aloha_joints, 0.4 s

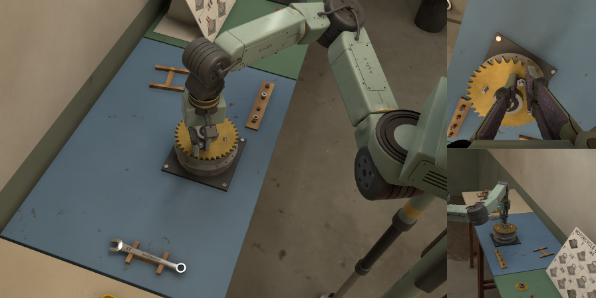R joints 55 104 -76 121 -71 95 -61, 617 54 107, 0 0 -100, 77 64 0, 13. Torso joints 619. Base. Camera 337 621 903, 23 -57 -79, -89 -46 8
[0.961, 1.808, -1.323, 2.108, -1.238, 1.655, -1.072, 0.11, 0.619, 0.000, 0.000, 0.000]

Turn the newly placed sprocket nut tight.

[0.974, 1.890, -1.370, 2.096, -1.193, 1.576, -0.462, 0.19, 0.619, 0.000, 0.000, 0.000]
